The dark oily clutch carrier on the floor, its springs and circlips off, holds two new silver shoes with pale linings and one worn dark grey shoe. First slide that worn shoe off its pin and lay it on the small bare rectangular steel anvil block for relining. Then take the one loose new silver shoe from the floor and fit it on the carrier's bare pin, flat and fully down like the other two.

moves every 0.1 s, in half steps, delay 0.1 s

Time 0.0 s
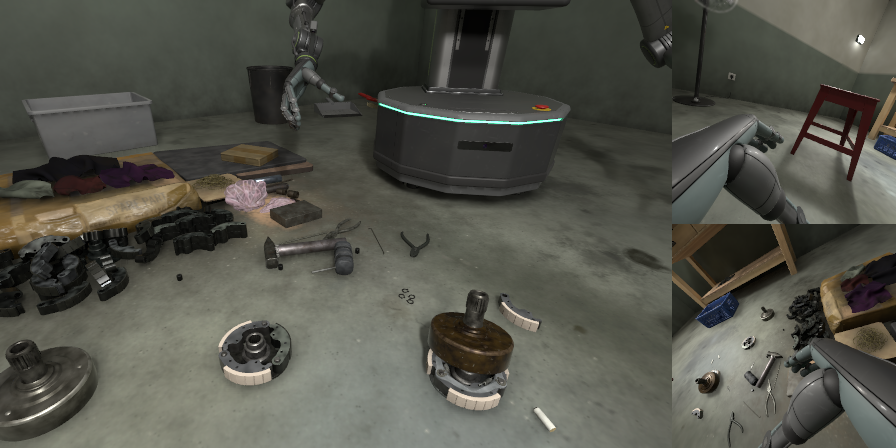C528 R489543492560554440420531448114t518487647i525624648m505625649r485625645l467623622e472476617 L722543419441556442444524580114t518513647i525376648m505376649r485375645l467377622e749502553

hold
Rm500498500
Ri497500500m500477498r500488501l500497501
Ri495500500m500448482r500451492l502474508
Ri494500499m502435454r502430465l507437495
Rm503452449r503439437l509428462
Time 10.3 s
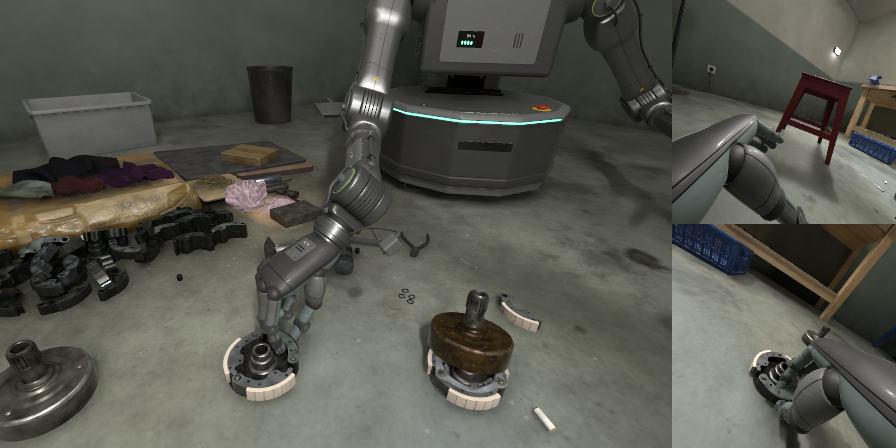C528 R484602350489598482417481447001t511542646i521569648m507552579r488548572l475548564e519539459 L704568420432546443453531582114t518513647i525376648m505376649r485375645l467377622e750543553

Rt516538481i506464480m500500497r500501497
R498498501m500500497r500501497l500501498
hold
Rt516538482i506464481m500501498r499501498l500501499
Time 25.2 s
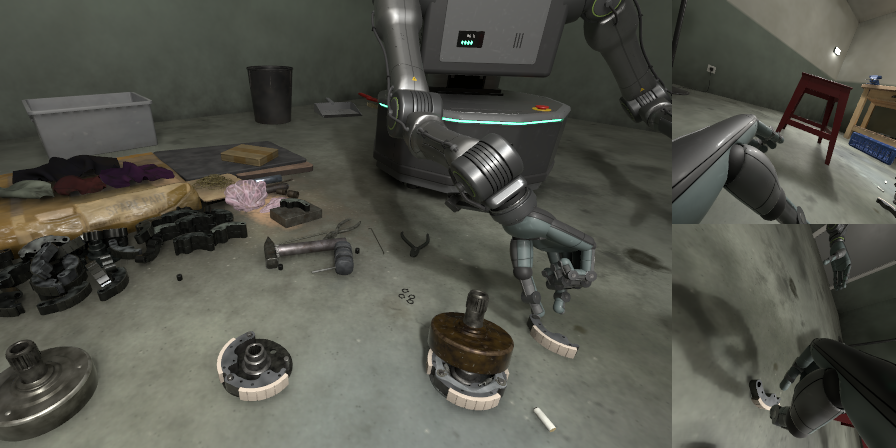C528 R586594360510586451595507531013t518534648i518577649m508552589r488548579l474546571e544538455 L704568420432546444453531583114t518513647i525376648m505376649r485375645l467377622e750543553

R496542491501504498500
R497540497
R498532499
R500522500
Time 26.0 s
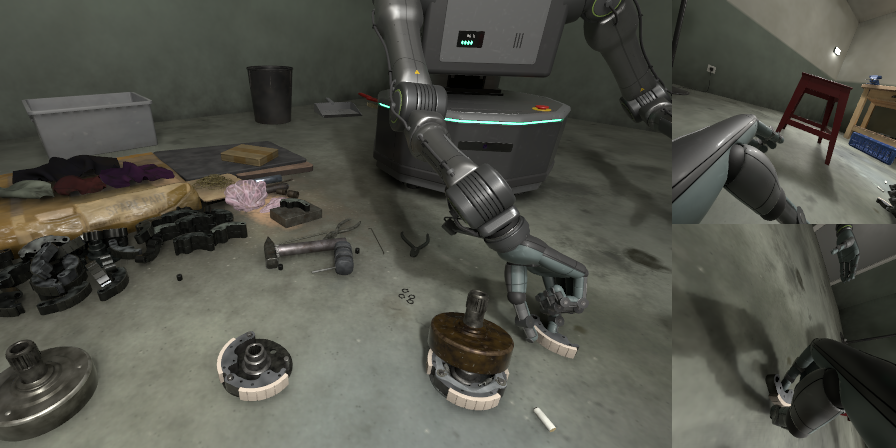C528 R585603358509586451595506529013t518534648i518577649m508552589r488548579l474546571e545535453 L704568420432546444453531583114t518513647i525376648m505376649r485375645l467377622e750543553

hold
Ri500501501
hold
Rt500503500i500499500
Rt500504500i500495500
Rt500504500
Rt500504500i501495500
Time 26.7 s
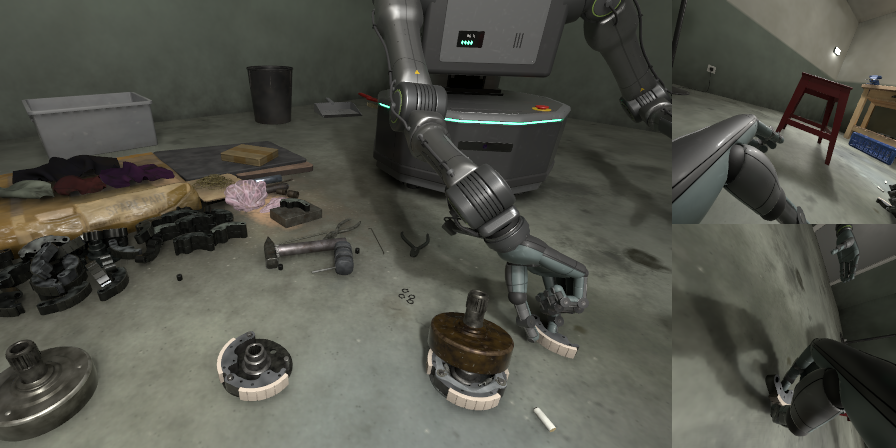C528 R586603358510586451595506529009t518537648i518575650m508552589r488548579l474546571e545535453 L704568420432546444453531583114t518513647i525376648m505376649r485375645l467377622e750543553

Rt500499500i501493500
Rt500500499i500497499
Rt501515495i503483494m500500498r500500498l501501499
Rt503532488i506469485m500499496r500500496l501501497
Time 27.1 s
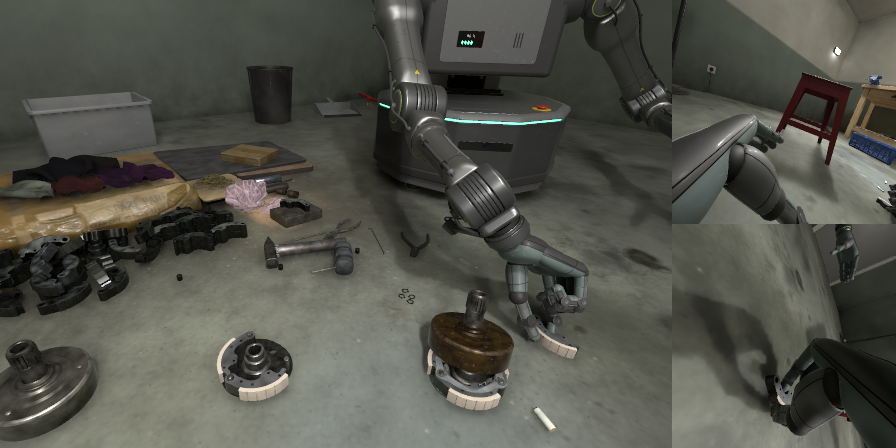C528 R586603358510586451595506529007t518537647i518572649m508552589r488548578l474546571e545535453 L704568420432546444453531583114t518513647i525376648m505376649r485375645l467377622e750543553

Rt505542481i508460478
Ri508461479m500500496r500500496l501500497
Rm500500496r500500497l501501497
Rm500500496r500500497
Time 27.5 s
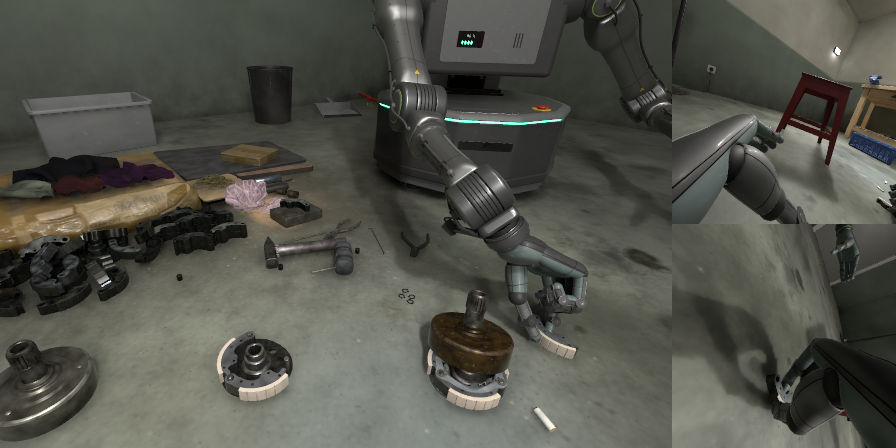C528 R585603358510587451595506529004t518540647i519570649m508552583r488548574l475547567e545535453 L704568420432546444453531583114t518513647i525376648m505376649r485375645l467377622e750543553

Rm500500496r500501497l500501497
hold
Rm500500496r500501497l500500497
hold
R500496500m500500496r500501497l500501497
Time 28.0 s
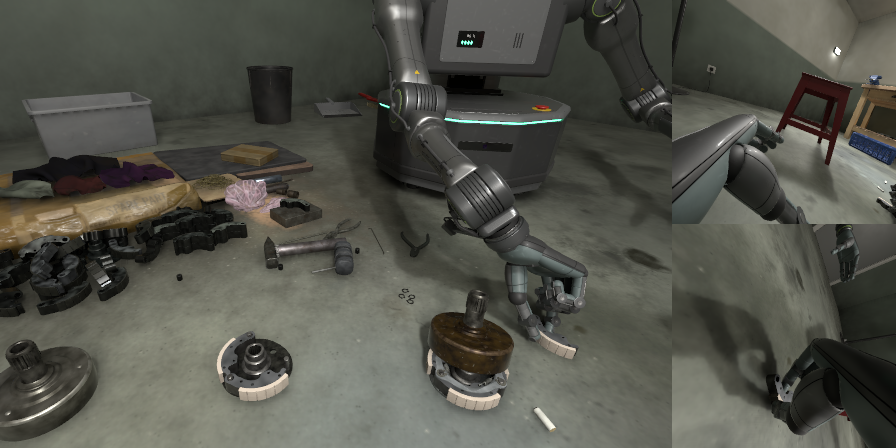C528 R585603358510587451595506529004t518540647i519570649m508552578r489549570l475548563e545535453 L704568420432546444453531583114t518513647i525376648m505376649r485375645l467377622e750543553

R500480500
R496458501499502502500
R481428501499508502500t504533486i506467485m500502498r499501498l500501499
R462408502501516502500t503527490i505473489
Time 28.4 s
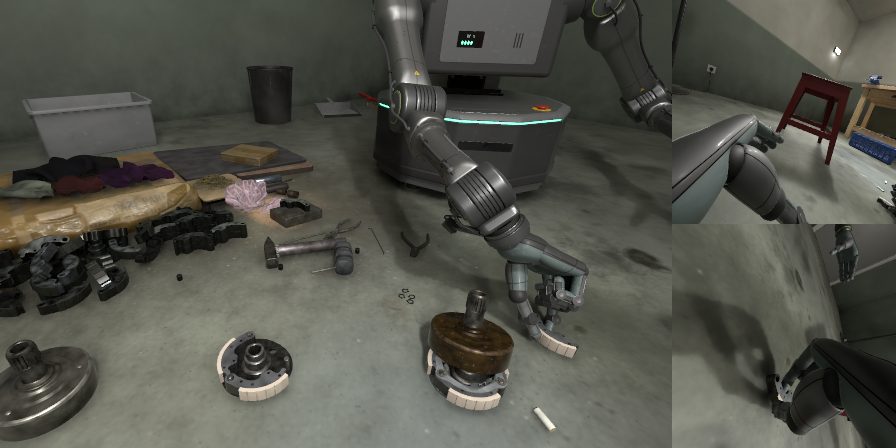C528 R585600358509587451596507529004t518540647i519570649m508552575r489549568l474549561e544537454 L704568420432546444453531583114t518513647i525376648m505376649r485375645l467377622e750543553

R441392503505524505500t502519494i503480493r499501498l500501499
R428386506507530506500t503524492i504476490r500502499
R417384507507536506500t504528489i506471487
R409390509507540506500t504532486i506468484r500501500
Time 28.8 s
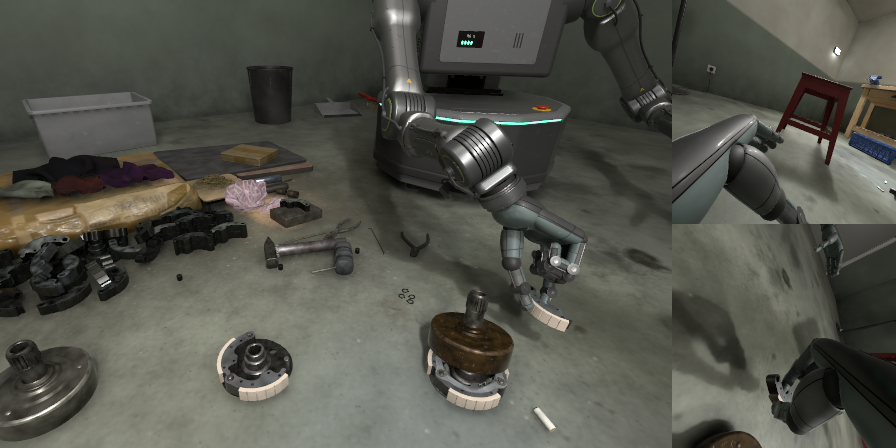C528 R576583359500588452598509516005t518540647i518571649m508554574r488551566l474550560e538541458 L704568420432546444453531583114t518513647i525376648m505376649r485375645l467377622e750543553

R402402511507542506500t505536484i508464482
R395416514507546506500t505539481i508461479
R390438516505548505500
R386458517503550505500
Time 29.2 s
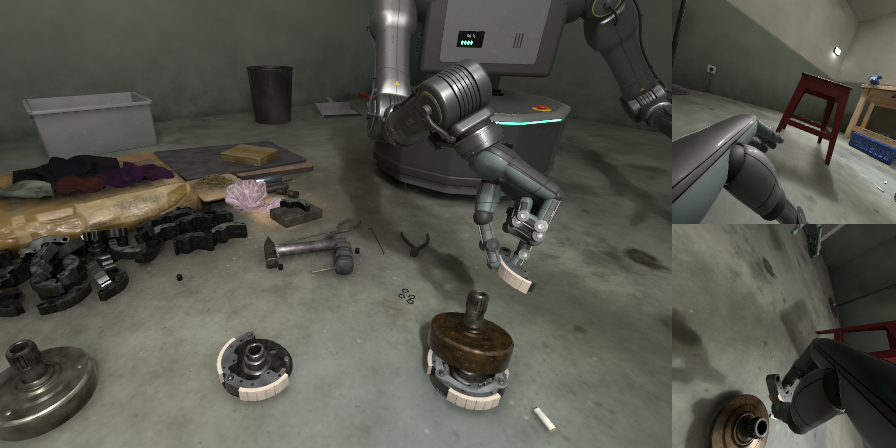C528 R559568361486589457599512493004t518540647i519571649m508554574r488551566l474550560e529543459 L704568420432546443453531583114t518513647i525376648m505376649r485375645l467377622e750543553

R387478520501550504500
R387492520501550504500
R387500522499550504500
R388508524497550503500
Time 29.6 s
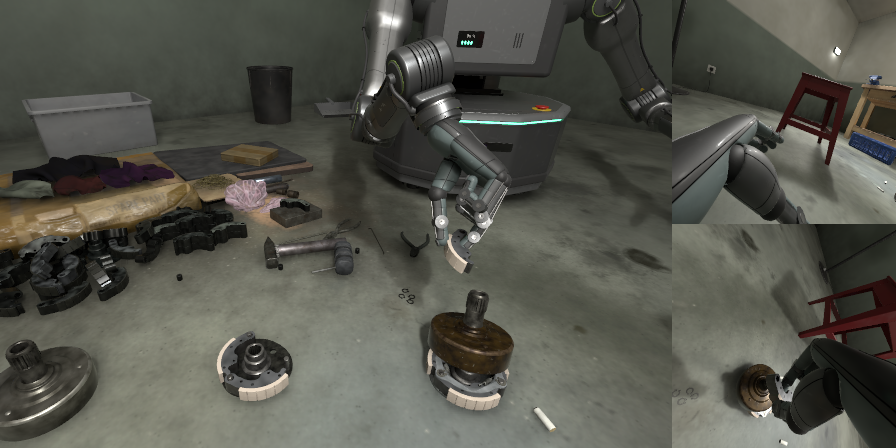C528 R540565364473589464593514466004t518541647i519571649m508554574r488551566l474550560e520546464 L704568420432546444453531583114t518513647i525376648m505376649r485375645l467377622e750543553

R388524526496548501500
R389544527496548501500
R393568528494546500500
R400584527491546502500
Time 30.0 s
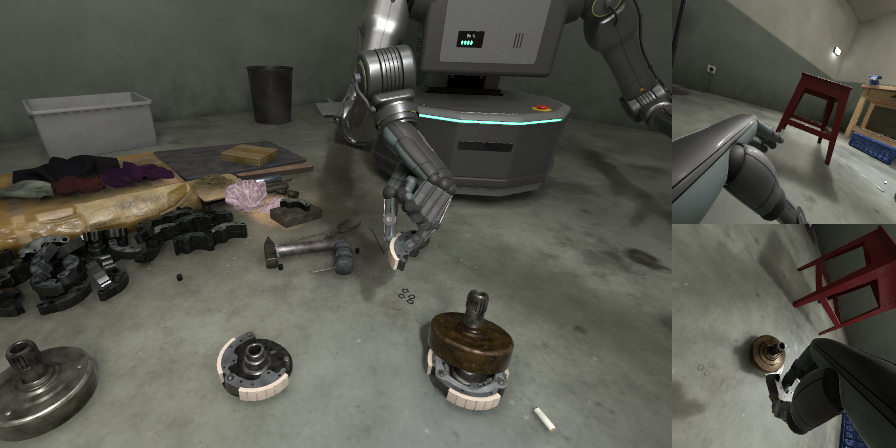C528 R521569368464589471580514441004t518541647i519571649m508554574r488551566l474550560e511551472 L704568420432546444453531583114t518513647i525376648m505376649r485375645l467377622e750543553

R405598529489542501500
R412604526489538501500
R423602525490532499500
R437592520490528499500
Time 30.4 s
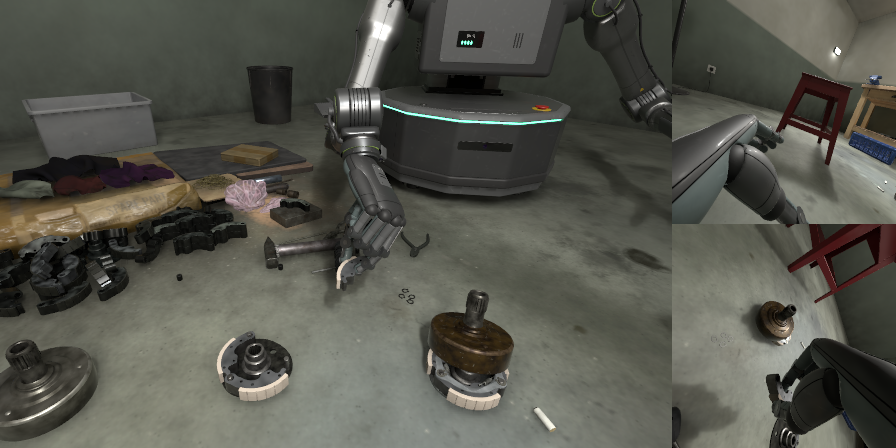C528 R506585373458587476564510424004t518541647i519571649m508554574r488551566l474550560e507558484 L704568420432546444453531583114t518513647i525376648m505376649r485375645l467377622e750543553

R457572515492518500500
R475554508494510500500
R489532503
R498518501
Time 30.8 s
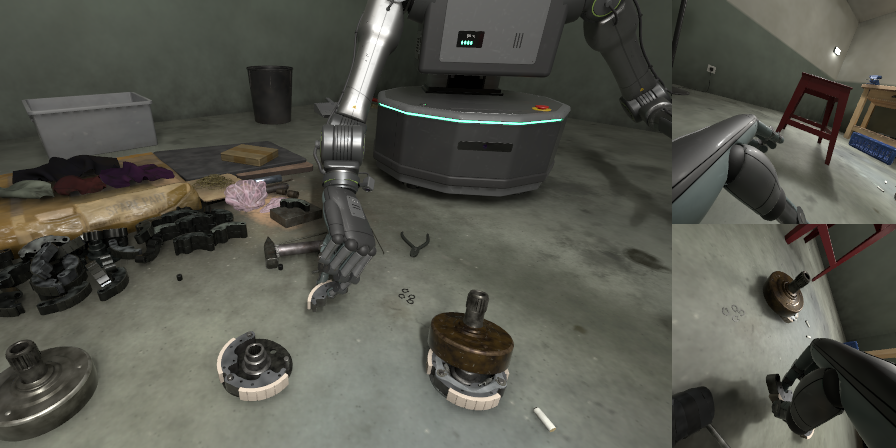C528 R498597375456587478555507417004t518541647i519571649m508554574r488551566l474550560e507562489 L704568420432546444453531583114t518513647i525376648m505376649r485375645l467377622e750543553

hold
hold
hold
hold
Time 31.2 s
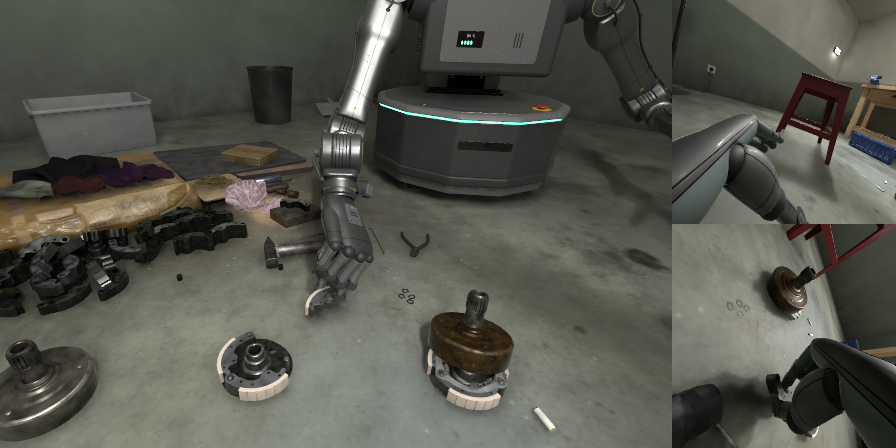C528 R498599375455587477555507417004t518541647i519571649m508554574r488551566l474550560e507562490 L704568420432546444453531583114t518513647i525376648m505376649r485375645l467377622e750543553

R500504500496502499500
R499512502492502498500
R499518502490502497500t507538482
R498520501491500496500
R499514502493500496500
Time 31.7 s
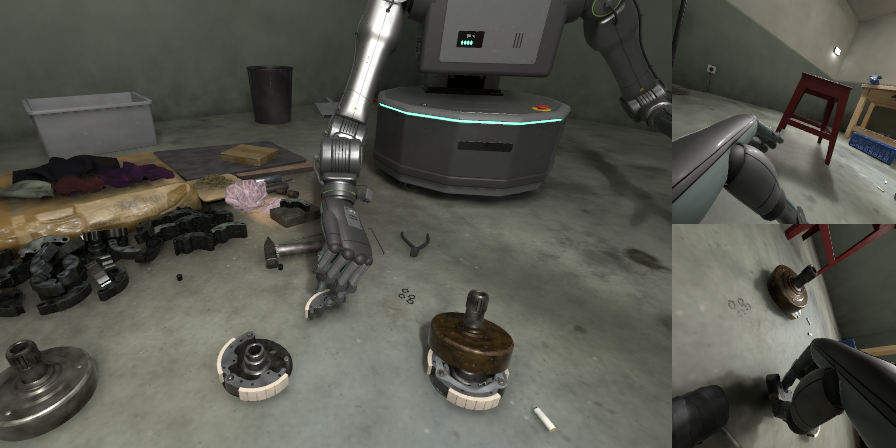C528 R498601375456586474555502416004t519540647i519571649m508554574r488551566l474550560e507563492 L704568420432546444453531583114t518513647i525376648m505376649r485375645l467377622e750543553

R498510501494500498500
R500504500494500498500
hold
hold
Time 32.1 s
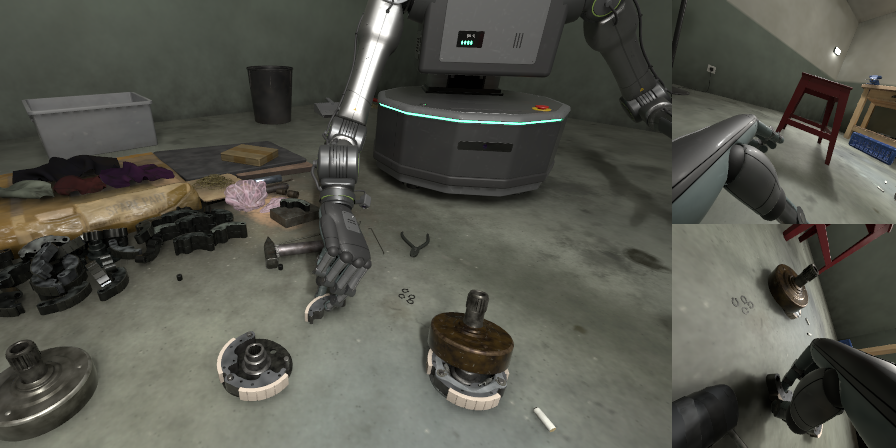C528 R498603375457586472555499416004t519540647i519571649m508554574r488551566l474550560e507564493 L704567420432546444453531583114t518513647i525376648m505376649r485375645l467377622e750543553

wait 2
Rt502521493i503479492
Rt500499500i500499500
Ri500501500
hold
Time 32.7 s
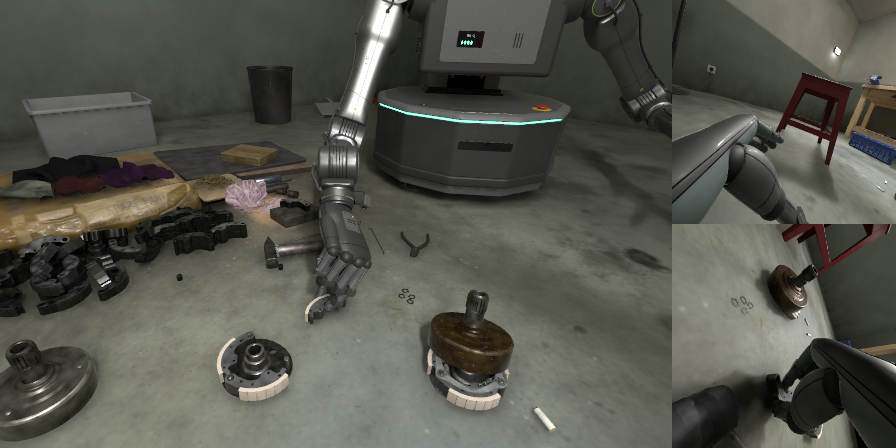C528 R498603375458586471555499416006t518539647i518572650m508554574r488551566l474550560e507564493 L704568420432546444453531583114t518513647i525376648m505376649r485375645l467377622e750543553

Rt501500500i500500499
Rt501499500
Rt501495500i500504500m500500501r500500501l500500501
Rt500494500i500505500m500500502r500499502l500499502
Rt499496500m499500506r500497507l500498505
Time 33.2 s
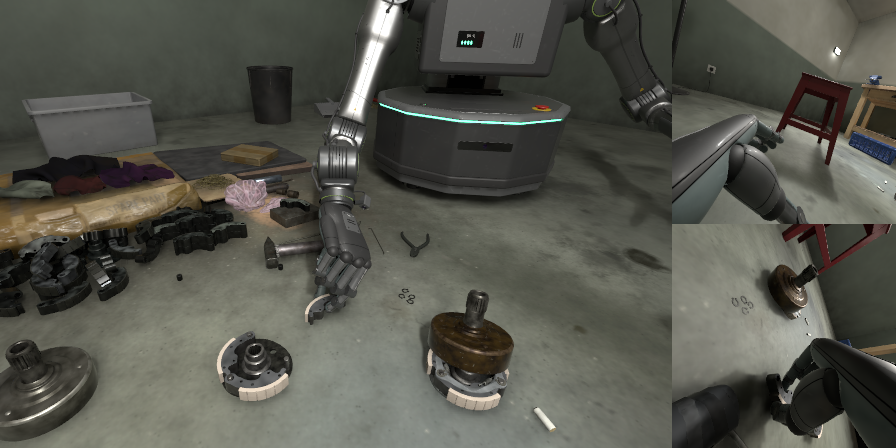C528 R498603375458586471555499416011t519536647i518576649m508554574r488551566l473550560e507564494 L704568420432546444453531583114t518513647i525376648m505376649r485375645l467377622e750543553

Ri499502500m499498510r500496507l501497507
Ri499500500m499498509r500498508l501499504
Rm500500504l501498504
Rm500500503r500501504l501499503
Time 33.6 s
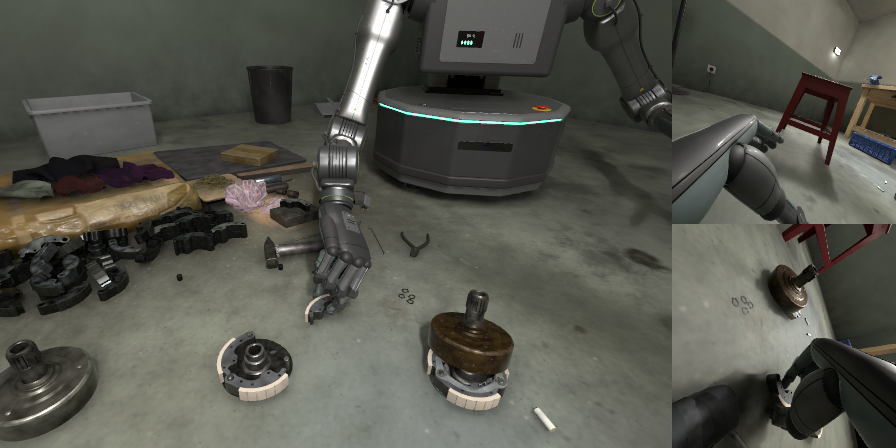C528 R498603375458586471555499416015t518533647i518579649m507551584r488548575l474548567e507564494 L704568420432546444453531583114t518513647i525376648m505376649r485375645l467377622e750543553

Rt500500501i500499500m500500503r500500503l501499503
Rm500500503
Rm500500503l500500502
R500496500
R500480500
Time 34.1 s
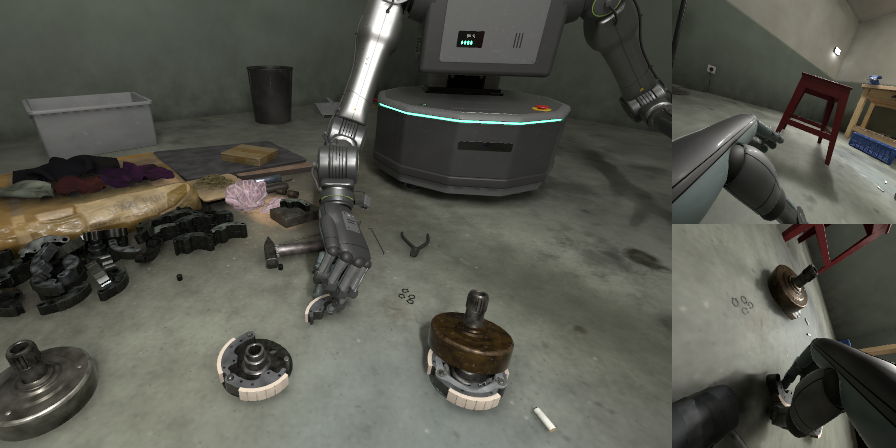C528 R498603375458586471555499416015t518533648i518579649m508551587r488548579l475546570e507564494 L704568420432546444453531583114t518513647i525376648m505376649r485375645l467377622e750543553

R500462500502498499500
R498446499506496493500
R496444499510492486500
R494456498514488477500
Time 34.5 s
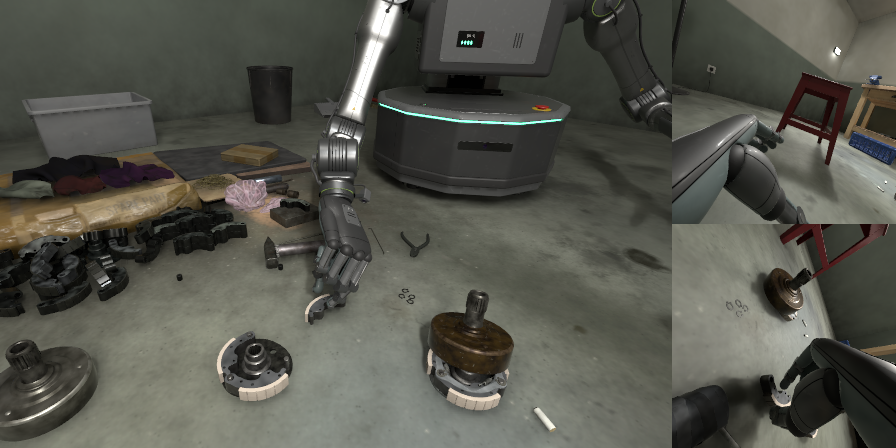C528 R498598375459587472556500417014t518533648i518579649m508551588r488548579l474546571e504562492 L704568420432546444453531583114t518513647i525376648m505376649r485375645l467377622e750543553

R494470498517486467500
R492482500519484461500
R490484499518484457500
R487486501516486457500
